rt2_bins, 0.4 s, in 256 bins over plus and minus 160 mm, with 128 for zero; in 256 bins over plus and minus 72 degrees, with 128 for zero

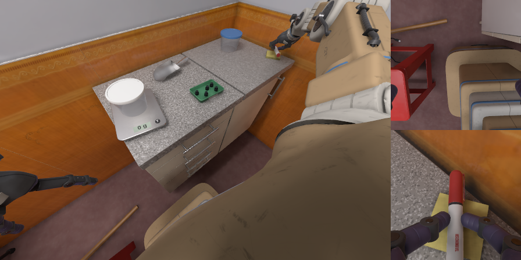R 421 -890 45, 47 -52 -71, -74 -67 0, 10, tips 0 -14 144, 0 12 145. L 329 174 48, 0 0 -100, 0 -100 0, 126, tips 0 75 146, 0 -74 147. Camera 107 -48 384, 43 -36 -83, -64 -77 0

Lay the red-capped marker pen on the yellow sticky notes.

0 128 128 114 128 128 128 255 128 128 128 128 128 128 128 128 114 128 128 128 0 128 128 128 128 128 128
